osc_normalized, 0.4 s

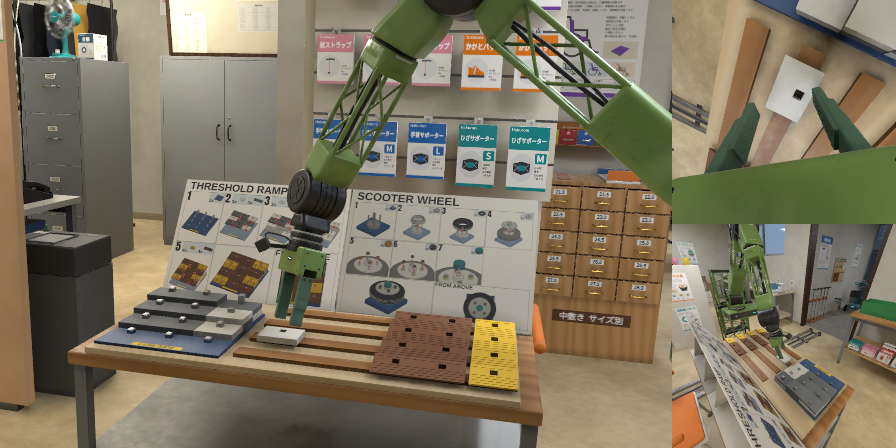R 865 -68 61, 14 27 -95, 62 -77 -13, 70. Base. Camera 491 1097 478, 23 -95 -19, -97 -24 3

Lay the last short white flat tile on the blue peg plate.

[-0.022, -0.001, -0.018, -0.137, 0.129, -0.400, -0.35, 0.000, 0.000, 0.000]
